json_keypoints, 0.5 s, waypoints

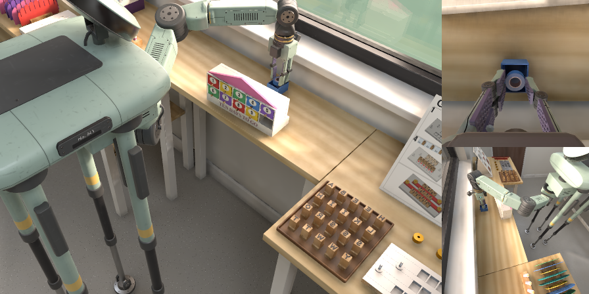R 769 -75 963, 0 -1 -100, 1 100 -1, 34. Base. Camera -265 -789 1862, 51 48 -71, 70 -71 2
{"arm": {"points": [769.0, -73.9, 1083.3, 769.2, -101.7, 963.5, 769.6, -47.9, 963.1]}, "base": [0.0, 0.0, 0.000]}

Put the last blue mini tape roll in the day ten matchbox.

{"arm": {"points": [769.9, -75.0, 1075.3, 769.4, -113.7, 955.2, 769.4, -35.8, 955.4]}, "base": [0.3, 0.4, 0.000]}
